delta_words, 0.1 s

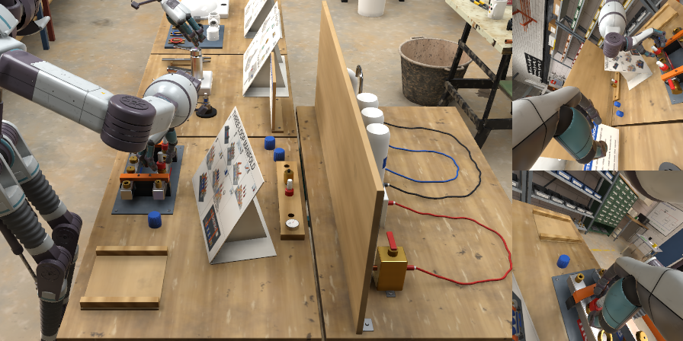R -294 1078 1634, -1 100 2, -78 0 -63, 36, tips 21 30 153, 30 86 154, 6 86 154. L -218 845 2076, 44 89 14, -55 15 82, 36, tips 21 -30 153, 30 -86 154, 6 -86 154. Base. Camera 1185, 0 56 83, 100 -1 0

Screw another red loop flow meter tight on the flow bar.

R down 1 away 1 tipnear 1 ccw 12 tipright 1 open 1t500500500i500500501m500501500 L right 0 tipaway 0 open 1t500500500i500499500m500499500 B500500500
